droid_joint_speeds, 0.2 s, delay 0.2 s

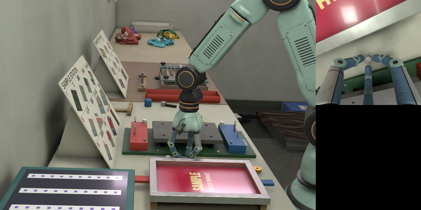R joints 23 10 126 7 36 24, 323 -142 29, -1 1 -100, 61 -79 -1, 24, tips 0 -20 147, 17 10 146, -17 10 146. Torso joints 208. Base. Camera 475 1034 561, -5 -95 -30, -100 3 5

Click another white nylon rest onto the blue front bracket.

[-0.01, 0.03, 0.00, 0.00, -0.03, 0.00, 0.91, 0.000, 0.010, 0.000, -0.010, -0.003, 0.000, 0.005, -0.003, 0.000, 0.000, 0.000, 0.000, 0.00]
